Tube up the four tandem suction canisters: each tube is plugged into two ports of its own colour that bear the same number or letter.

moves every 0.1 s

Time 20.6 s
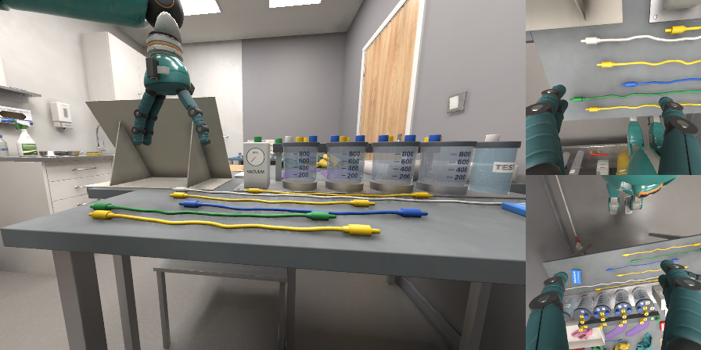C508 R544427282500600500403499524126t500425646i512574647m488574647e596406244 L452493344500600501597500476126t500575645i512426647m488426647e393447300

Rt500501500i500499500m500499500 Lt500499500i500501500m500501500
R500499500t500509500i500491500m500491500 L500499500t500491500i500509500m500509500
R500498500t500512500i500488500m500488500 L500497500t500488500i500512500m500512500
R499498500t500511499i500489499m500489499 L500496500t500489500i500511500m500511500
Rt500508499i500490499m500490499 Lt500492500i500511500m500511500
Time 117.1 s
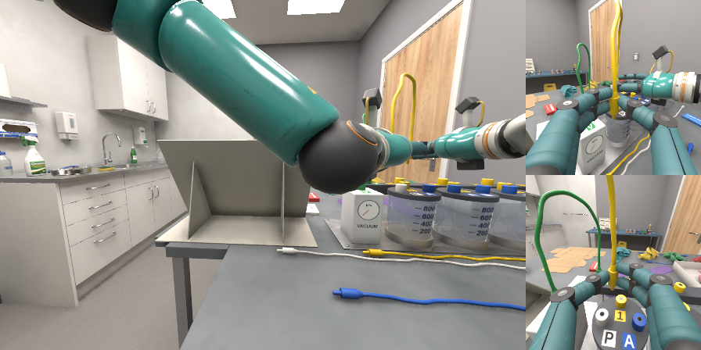C508 R592500362497511599600492504006t500487644i512511646m488511646e615456242 L559498336572493570570502428006t500514644i512491646m488489646e458457300

hold
L500499500
hold
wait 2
B500498501
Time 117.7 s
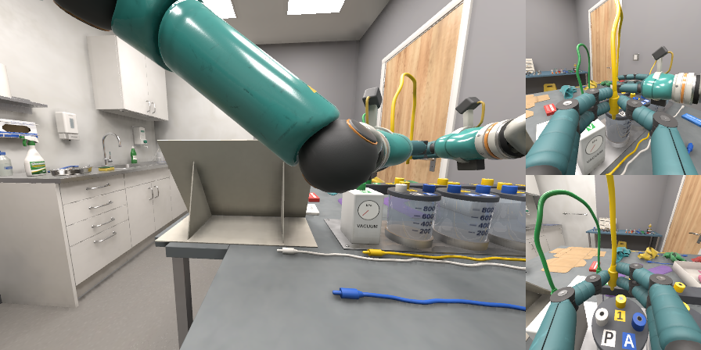C508 R592500362497511599600492504006t500487644i512511646m488511646e615456242 L559497336572493569570502428006t500514644i512491646m488489646e458457300

B502494504
B504488508
B506482512
B507477515
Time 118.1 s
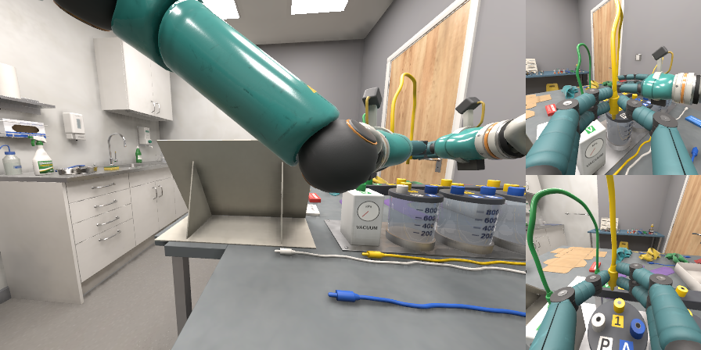C508 R592500362497511599600492504006t500487644i512511646m488511646e614456241 L559497336572493569570501428006t500514644i512491646m488489646e457457300

L502500500 B509472518
B510469520
B511467522
B511466523
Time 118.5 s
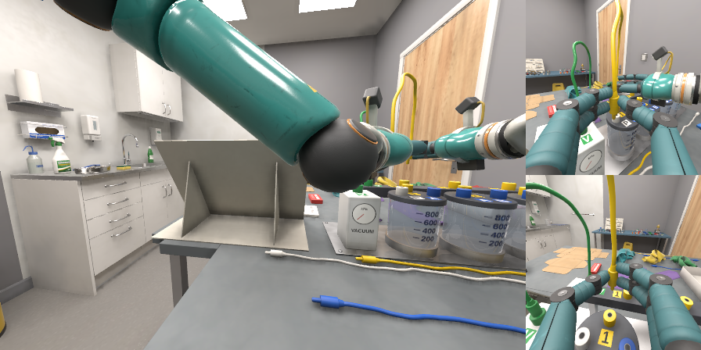C508 R592500362497511599600492504006t500487644i512511646m488511646e614456241 L559497336572494569570502428006t500514644i512491646m488489646e457457300

B511466523
B510467521
B510470519
B509474517
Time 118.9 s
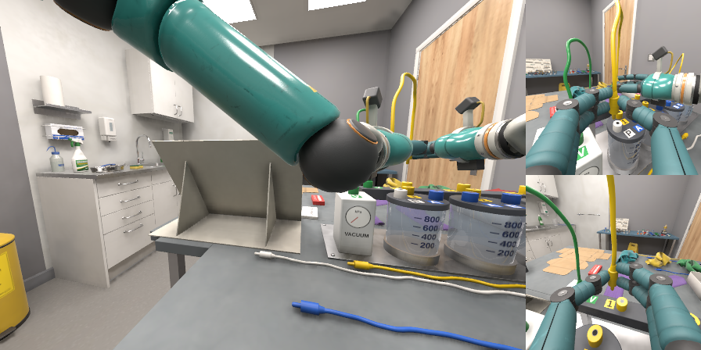C508 R592500362497511599600492504006t500487644i512511646m488511646e614456242 L559497336572494569570502428006t500514644i512491646m488489646e457457300

B507479515
B505484511
B503490507
hold
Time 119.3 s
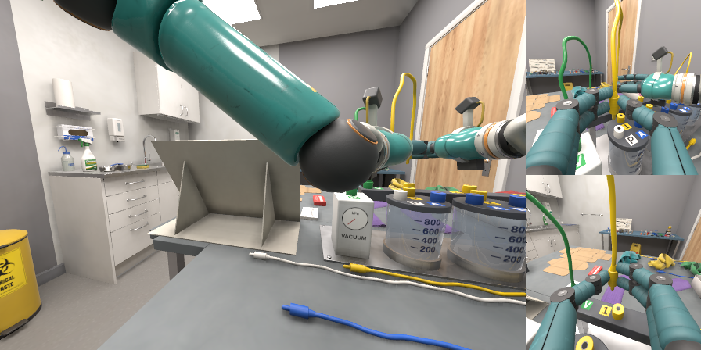C508 R592500362497511599600492504006t500487644i512511646m488511646e615456242 L559497336572494570570502428006t500514644i512491646m488489646e458456300

hold
hold
R501501500 L501504500 B500499500
R504503501499501499500 L504508500500500501500
